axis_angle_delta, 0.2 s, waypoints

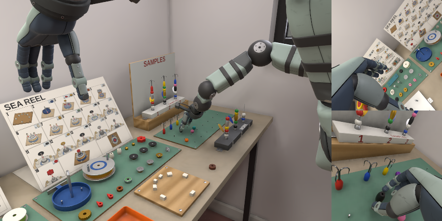R 669 -176 809, 37 21 -91, 51 -86 1, 16, tips 13 20 105, 12 59 106, 6 37 62, -8 34 55. L 435 504 1198, -1 0 -100, -100 0 1, 81, tips 13 10 103, 18 -89 104, 3 -89 105, -11 -90 102. Base. Camera 107 697 1294, 56 -75 -36, -81 -59 -3

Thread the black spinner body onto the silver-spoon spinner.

right position: 0.0 0.0 -0.2; rotation: 0.41 -0.90 -0.13 0.1; gripper: 1.5; thumb: 0.0 -0.1 0.0; index: 0.0 0.0 0.0; middle: 0.0 0.0 0.0; ring: 0.0 0.0 -0.1
left position: 0.0 0.0 0.0
base: 0.0 0.0 0.0
